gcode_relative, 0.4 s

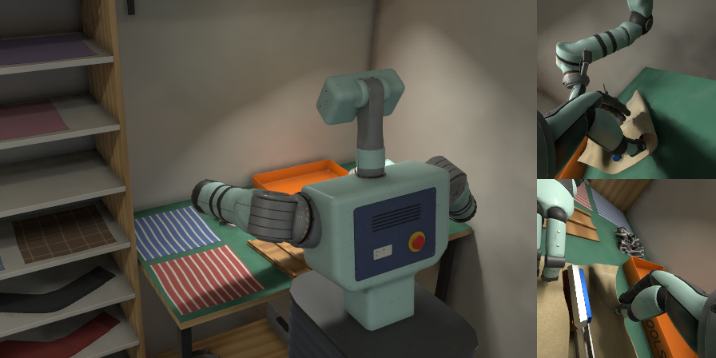R 503 -246 57, 3 2 -100, 78 63 4, 0, tips 13 33 105, 19 41 105, 4 37 105. L 401 -163 34, 3 -41 -91, -8 91 -41, 45, tips 13 -10 104, 17 -68 105, 3 -68 105. Base. Camera -899 811 1013, 78 -44 -44, -49 -87 2

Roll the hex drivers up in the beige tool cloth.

T2 G91 G1 X1.2 Y-3.9 Z6.4 A0.0 B0.0 C0.0 S45.6
